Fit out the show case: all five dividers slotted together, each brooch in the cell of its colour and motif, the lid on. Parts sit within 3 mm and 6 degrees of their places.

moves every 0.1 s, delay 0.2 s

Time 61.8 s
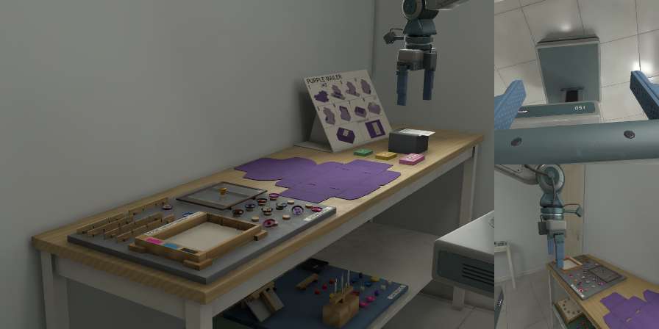C514 R605565663500600501570499572110e653485591

hold
B500500502
B500500507
B500500514
B500500522
B500500530
B500500537
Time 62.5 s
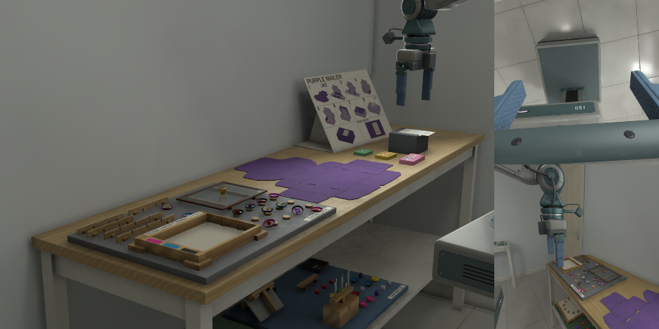C514 R604565663500600501569499573110e653485591

B500500543
R499500499 B500500548
B500500554
B500500560
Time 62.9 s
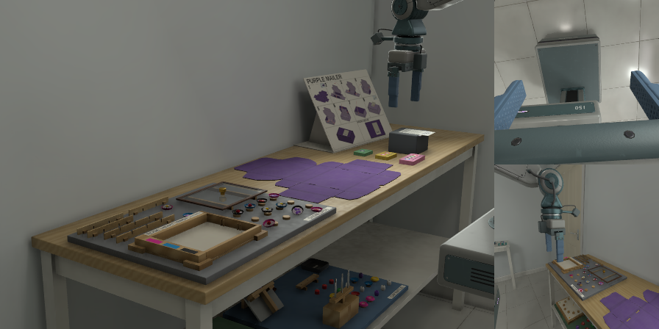C514 R596565656500600501561499579110e652485590

B500500566
B500500571
B500500576
B500500579
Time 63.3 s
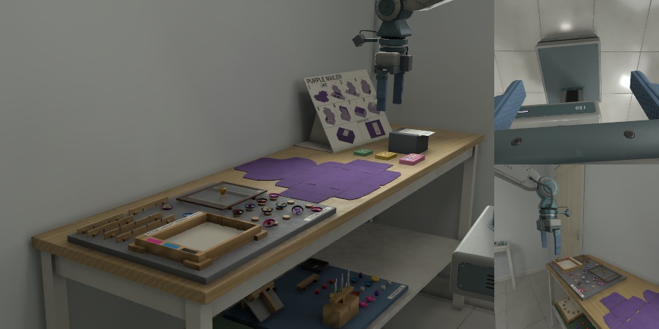C514 R584565644500600501547499588110e650485588

B500500583
B500500586
B500500589
B500500590
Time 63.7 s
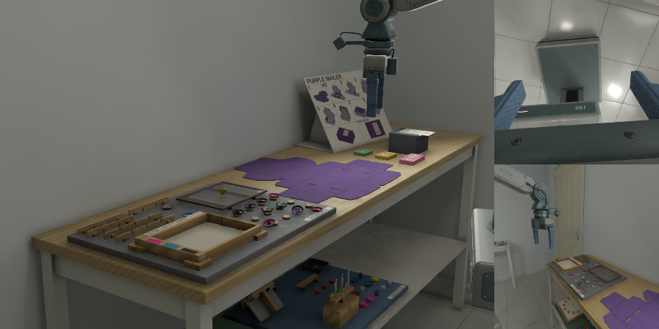C514 R572565624500600501527499596110e649485584

B500500591
B500500591
B501500592
B501500591
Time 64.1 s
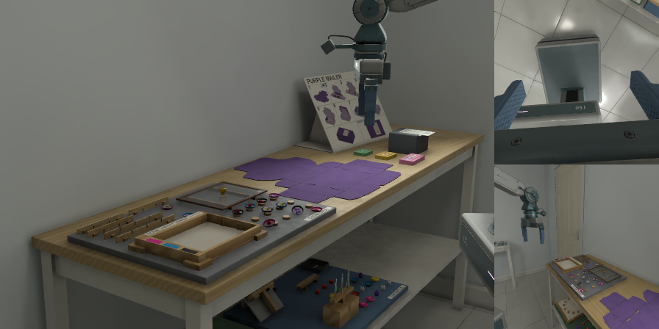C514 R564565600500600501502499600110e648485580

B500500590
B500500588
B500500586
B500500583
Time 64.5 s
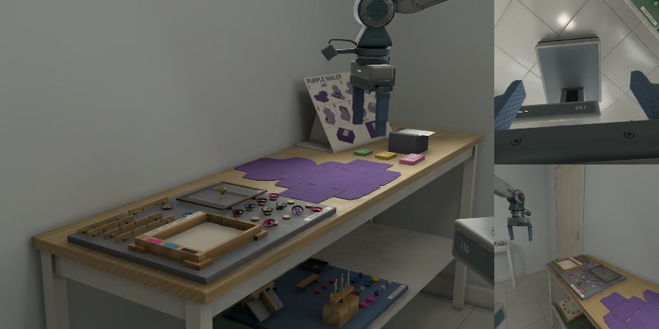C514 R561565573500600501477499597110e648485576

B500500579
B500500574
B500500570
B500500565
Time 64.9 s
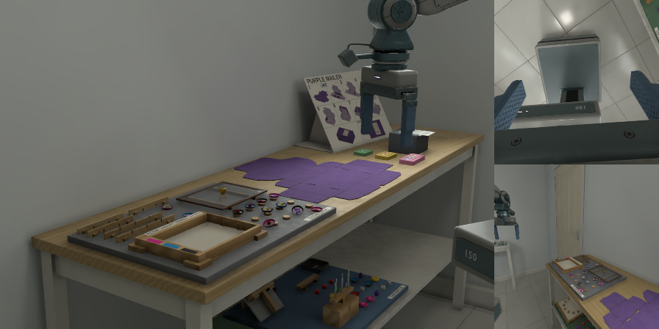C514 R566565549499600501455499589110e649485572

B500500560
B500500553
B500500547
B500500541
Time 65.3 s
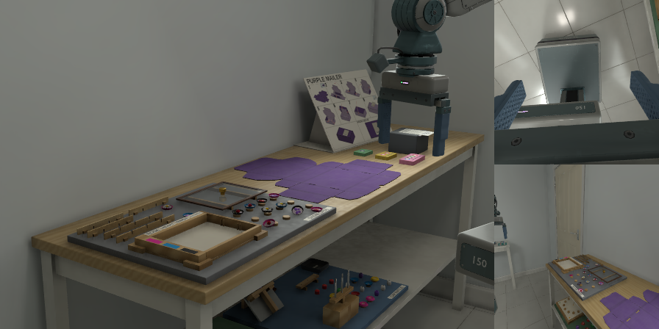C514 R573565531499600500439499579110e651485569

B500500534
B500500527
R499500501 B500500520
B500500513
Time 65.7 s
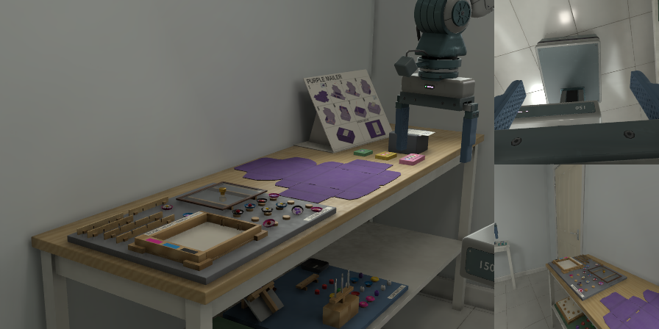C514 R580565521499600500430499571110e652485568

hold
B502500498
B504500490
B508500480
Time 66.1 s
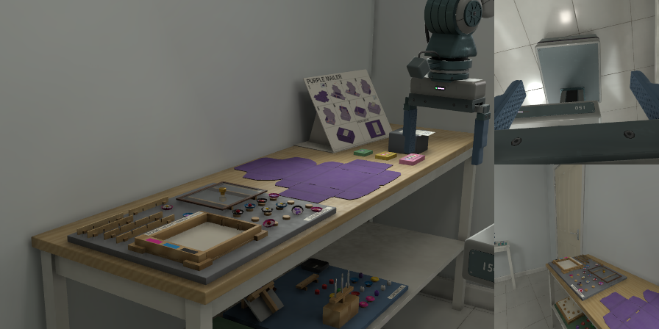C514 R582565517499600500427499568110e653485567

B512500470
R499500501 B516499463
B519499456
B522499449
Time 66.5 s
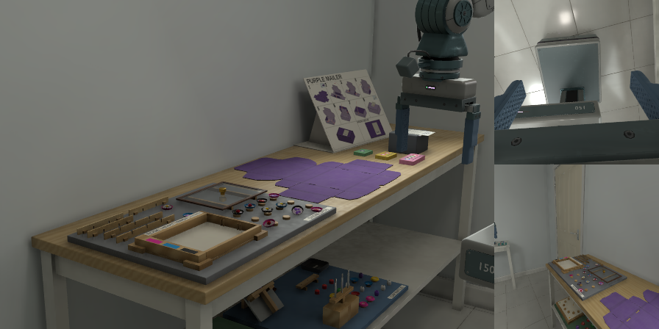C514 R577565519499600500430499571110e650485565

B525499443
B528498437
B531498431
B533498426
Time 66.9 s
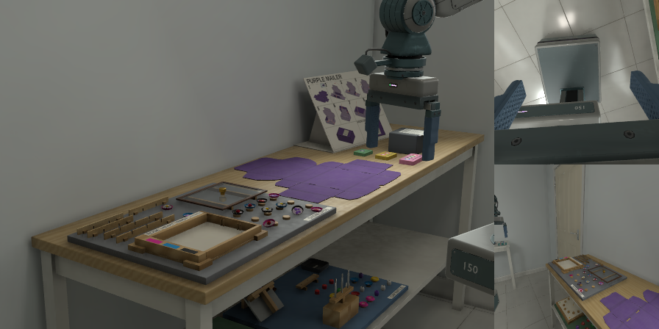C514 R563565526499600500440499580110e642485562

B535497423
B536497418
B538497415
R500500501 B538497414
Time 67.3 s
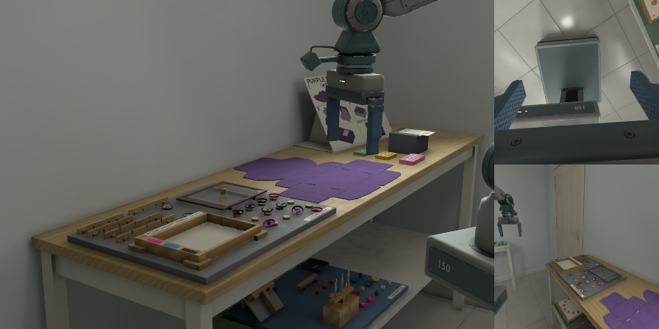C514 R545565539499600501458499591110e629485558

R500500501 B539497412
B539496411
B540496411
B539496413
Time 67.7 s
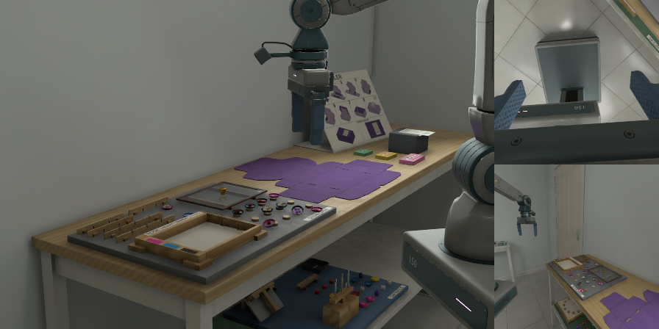C514 R527565560500600501482499598110e613485557

B538497417
B536497419
B535497422
B533497425
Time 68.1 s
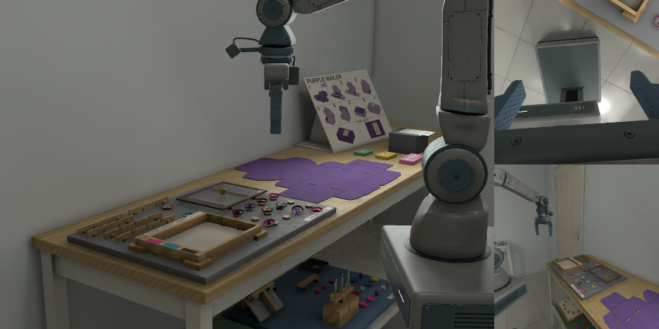C514 R514565585500600501507499600110e597485560

B531497431
B529497436
B526498443
B523498451
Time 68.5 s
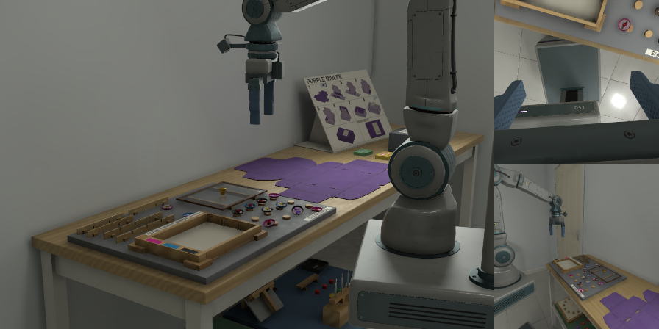C514 R509565608500600501528499596110e584485566

R500500499 B520498457
B517498462
B513499470
B509499479
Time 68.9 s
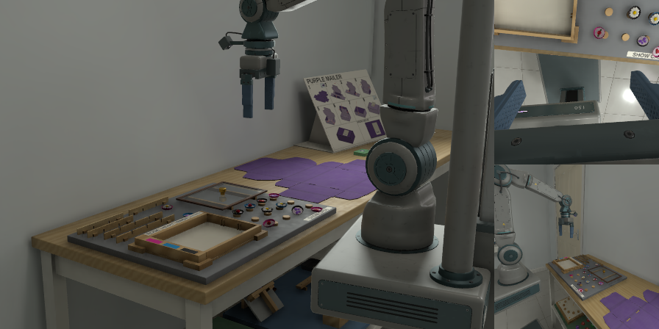C514 R507565625500600501543499590110e576485572

B505499486
R500499499
hold
hold
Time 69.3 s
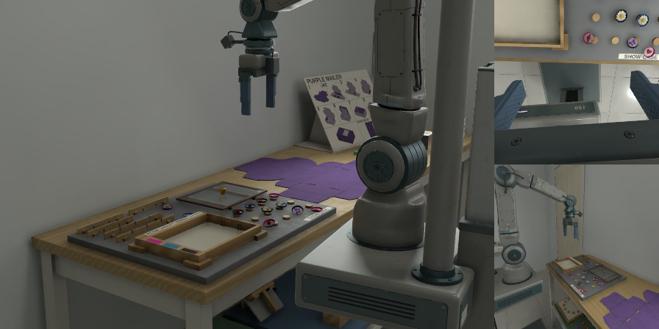C514 R507565632500600501548499588110e573485575

hold
R501500500 B500500500
R506498501501499497500
R513494502502497493500
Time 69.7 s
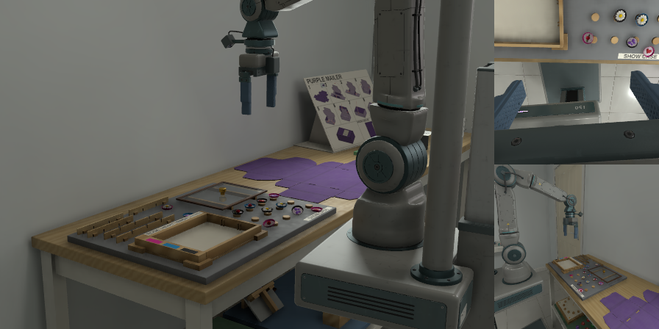C514 R508565632500600501548499587110e573485575

R522490504504496488500
R528488504505495485500
R525490504505496486500
R517493503504497490500
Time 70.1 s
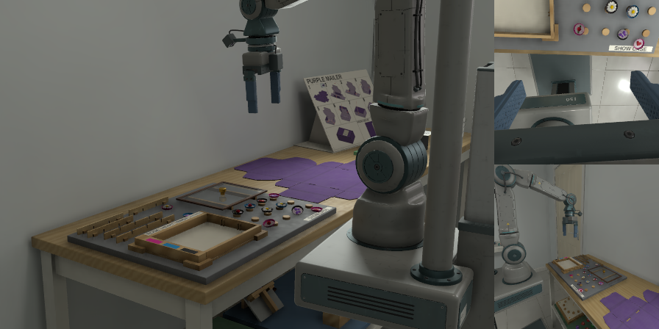C514 R512563633509600504545493589110e573485574

R508496502502498495500
hold
hold
hold
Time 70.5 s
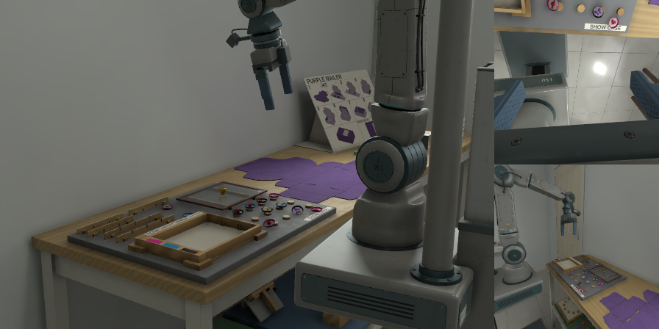C514 R520559634523597510539482590110e575485573

R492504501500496501460
R484509503499490502460
R471516506498483502460
R461520508498478503460
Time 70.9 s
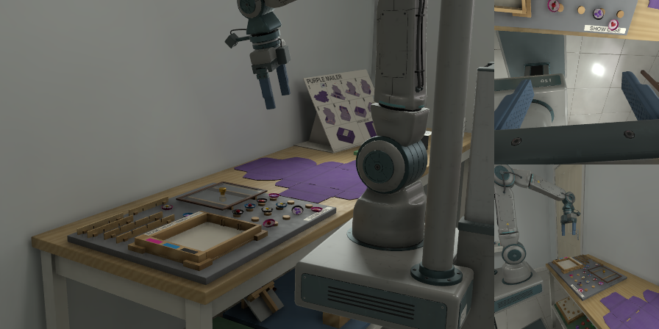C514 R518560634522597511535482592077e574485574

R452524509497473504470
R448527509496470505500
R447528509496469505500
R446528509496469504500
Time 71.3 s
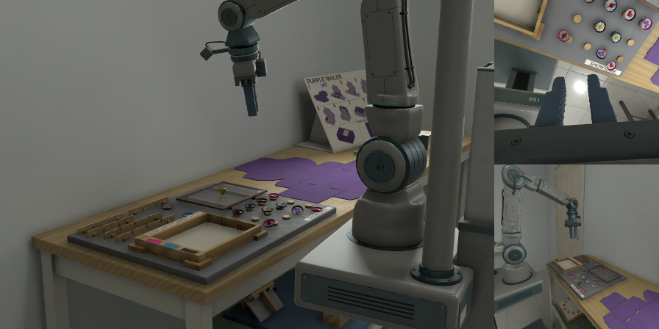C514 R502569637514598512504487599022e565485580

R446528509495469503500
R446528509495468503500
R446528509495468503500
R448527508494469502500
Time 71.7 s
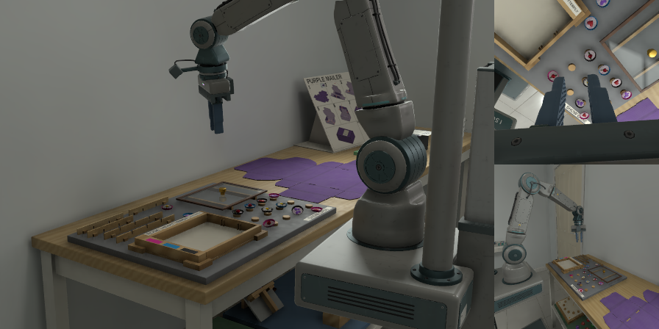C514 R480581640505599509462493592022e550489590

R452525508495472501500
R458522507496475501500
R469516505497481501500
R480511503498488500500
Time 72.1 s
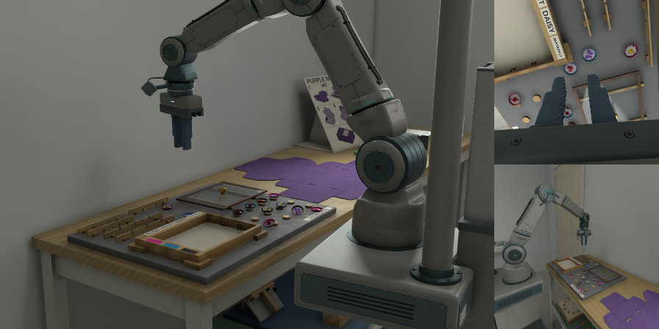C514 R459591643500600503428498569022e534498602

R490505502499494500500
hold
hold
hold
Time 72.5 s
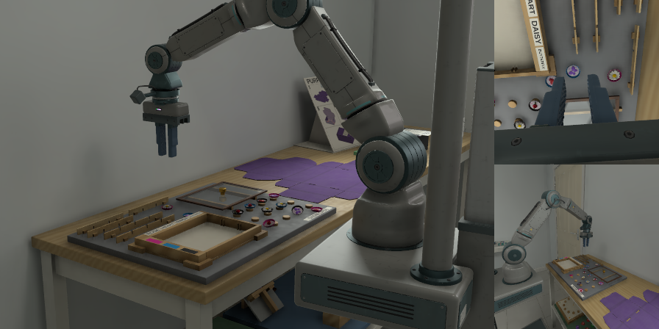C514 R452595644500600500418500557022e526505608

R496510494
R491521486
R485536478
R481544474
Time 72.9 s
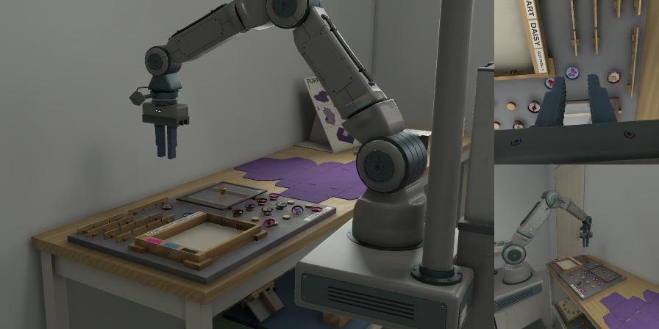C514 R451598643500600500418500557022e526505608

R481548474
R484547477
R488543482
R491540486
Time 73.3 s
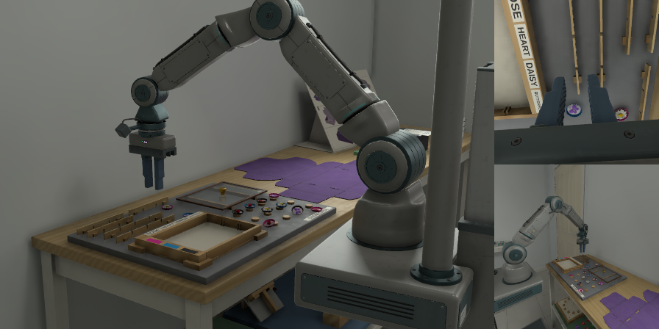C514 R444615633500600500418500557022e518511607

R493534490
R496529495
R498520498
R500514500500500500496
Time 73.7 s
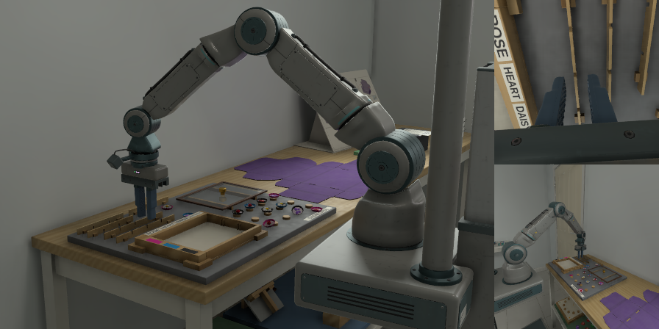C514 R440631627500600500418500557022e509519607

R501507500
R500503500500500500496
R500500500500500500496
R500499500500500500496
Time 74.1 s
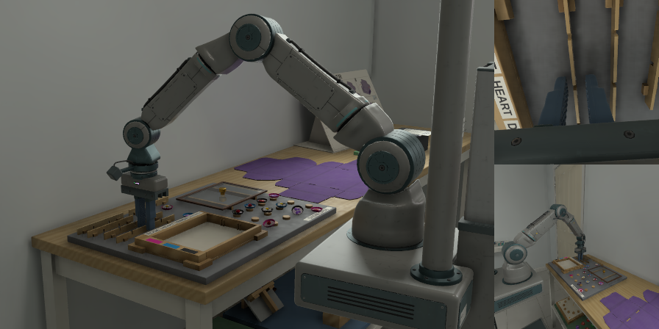C514 R440636627500600500418500558016e507522608

R500499500500500500496
R500499500500500500497
R500500500500500500497
hold
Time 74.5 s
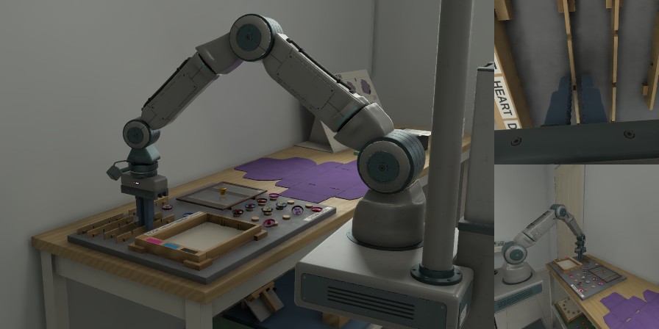C514 R440636627500600500418500558009e507522608

R500500500500500501497
hold
R499500501
R499499501
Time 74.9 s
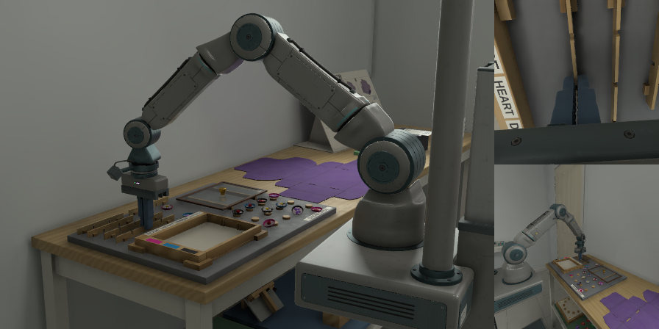C514 R441636627500600500418500558002e507522608

R499491501
R500481500500500500506
R505476497
R514478493
R524481487
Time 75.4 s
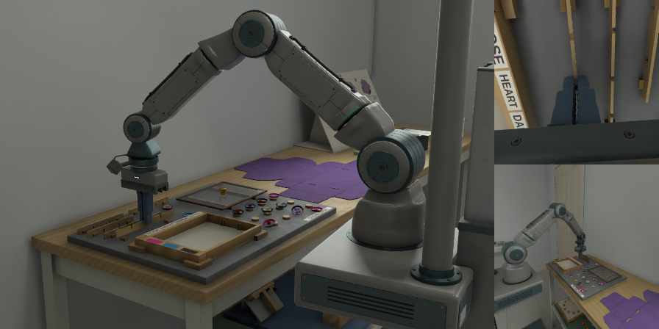C514 R441631627500600500418500558002e508520607

R533482482
R540488477
R543496476
R541500477
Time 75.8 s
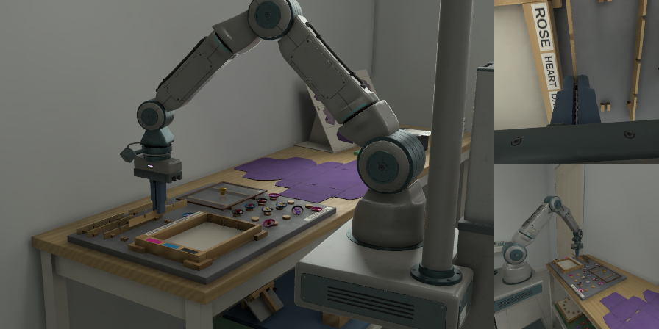C514 R451624621499600500418500557002e516510604

R535500480
R526500485
R517501490
R509500496
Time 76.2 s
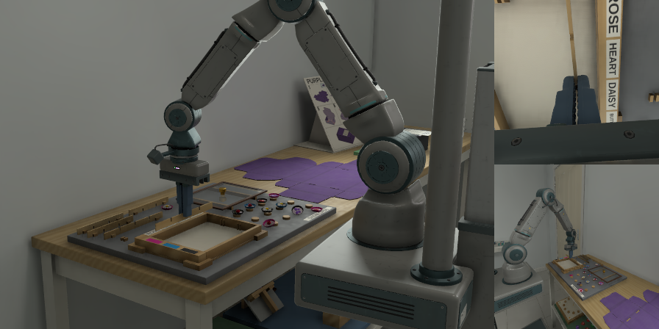C514 R467623612500600500418500557002e526501598

R503500499
hold
hold
R505507504502500499500
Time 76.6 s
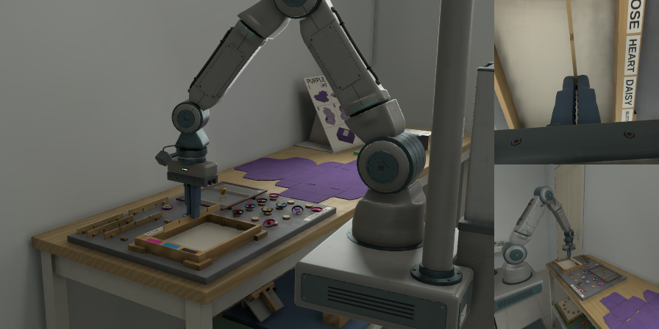C514 R470623611500600500418500557002e529499597

R509514508503500498500
R507515507503500499500
R503511503
R499506498501500500500
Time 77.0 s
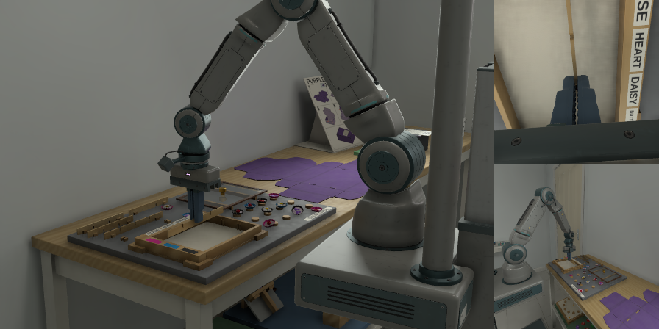C514 R472627613502600502418500557002e527500597

R498503497
R498504498498500501500
R499506499497500502500
R500506500497500502500
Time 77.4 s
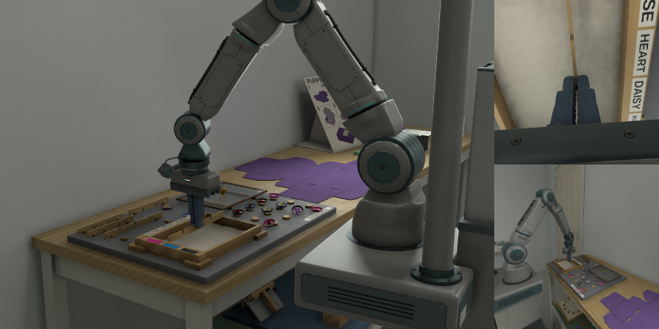C514 R472630612502600503418499557002e525502597

hold
hold
R499502501
R499502502
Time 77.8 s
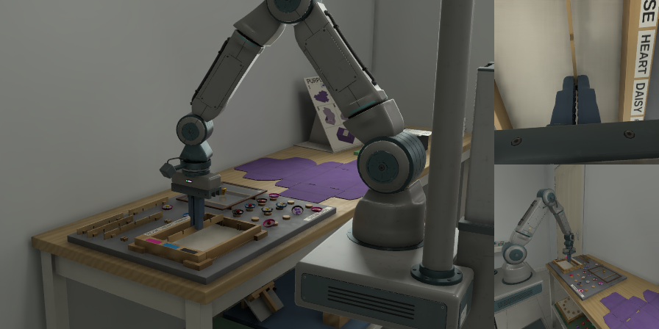C514 R472631612499600500418499558002e525502599

R498502502
R498502503
hold
R499501501
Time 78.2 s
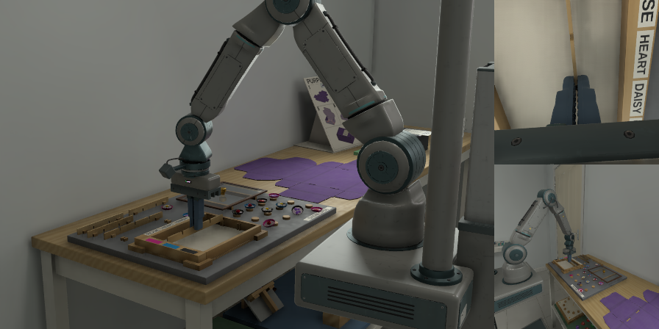C514 R471631612500600500418500557002e525502600

R500504500
R500508500
R501509500
R501507500
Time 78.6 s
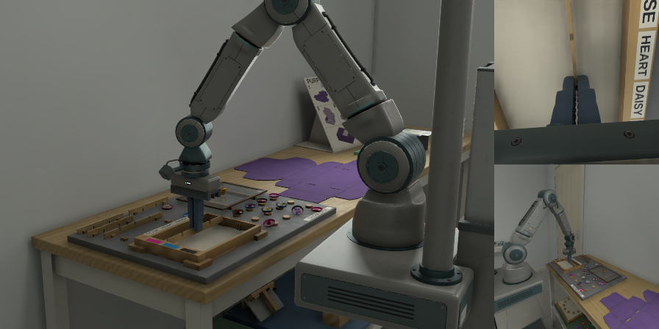C514 R471632612499600500418500557002e524503600

R501504500
R500502500
hold
hold
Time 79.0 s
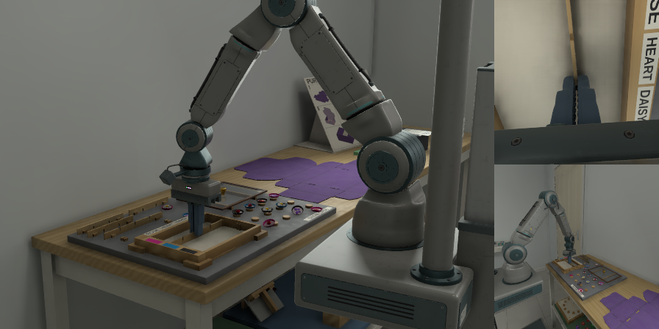C514 R471635613499600500418499558002e523504600

R500501500500500500510
hold
hold
hold
R500493500
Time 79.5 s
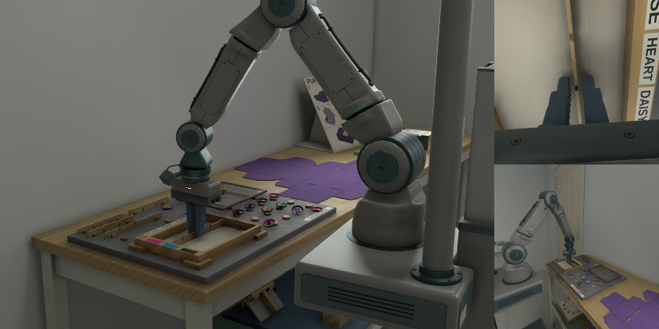C514 R471635613499600500418500558012e523504600

R500481500
R498475503500500500510
R494479508
R486483517
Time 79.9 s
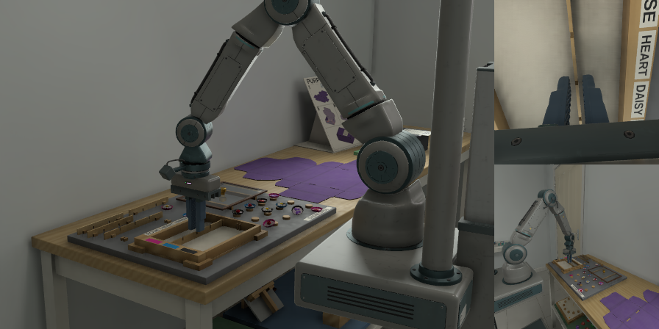C514 R471630613499600500418499558023e525503600

R478479526
R473472533
R469468538
R467467541
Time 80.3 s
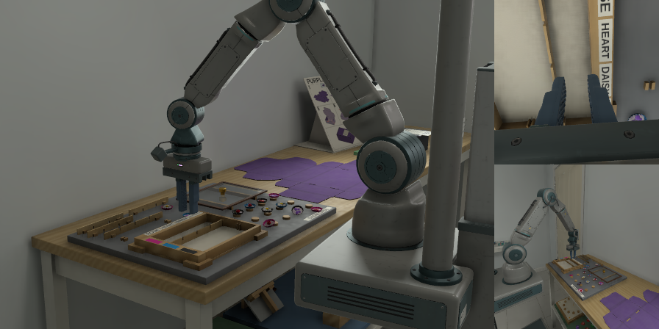C514 R465621621500600500418500558022e527502601

R466466542
R469467539
R472470535
R477477528
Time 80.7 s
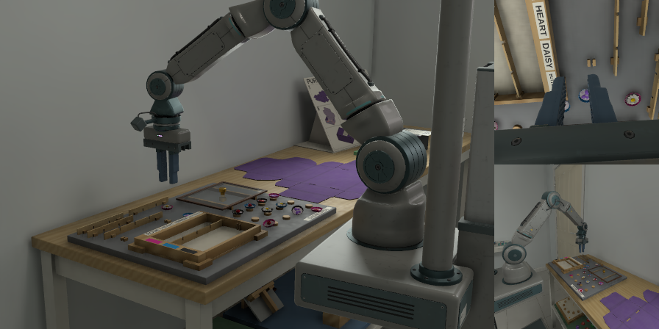C514 R452608637500600500418500558022e525506607

R483484520
R491491512
R496495505
hold
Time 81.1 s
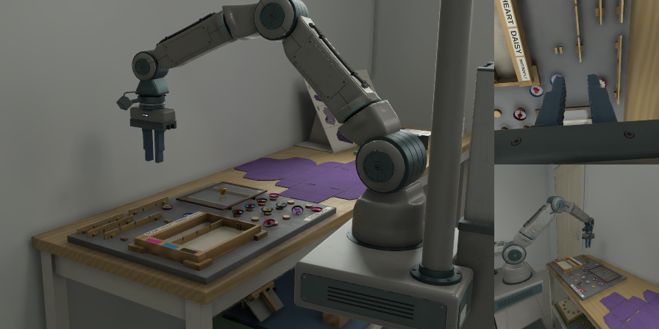C514 R443599648500600500418500558022e520511612

hold
hold
R496510494
R491521487
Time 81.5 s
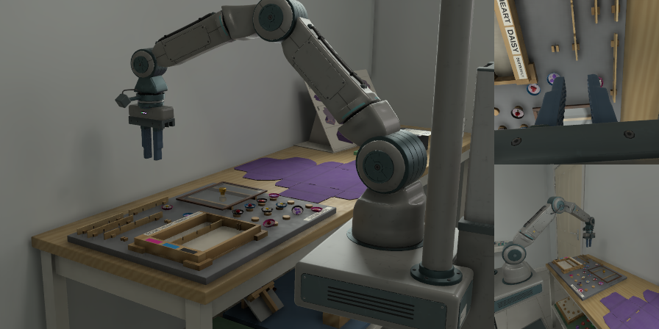C514 R443598648500600500418500558022e519512612

R486533480
R484539477
R485541478
R487540481
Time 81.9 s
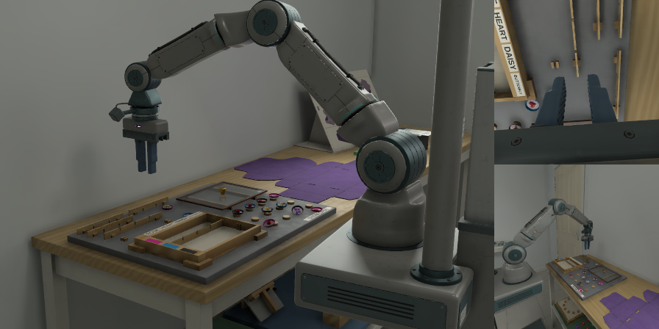C514 R439608642500600500418500558022e516515612

R489539485
R491538487
R493534491
R496528494
